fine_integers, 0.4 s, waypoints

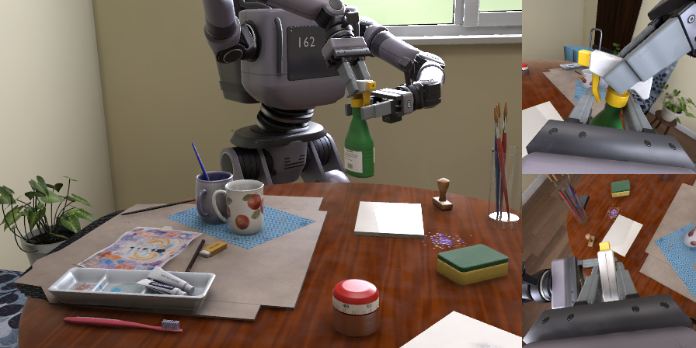R 510 -164 245, 60 -6 -80, -9 -100 1, 28. L 512 -170 194, -8 -99 -10, -100 8 0, 50. Camera 1504 -1045 425, -82 50 -28, 53 85 -3
51012,-16374,24537,29446,-1367,9814,2811,51229,-16990,19428,12223,-13236,10952,5038

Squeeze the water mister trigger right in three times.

50807,-16334,24616,29527,-1342,9667,0,51303,-16948,19514,12208,-13301,11009,9271
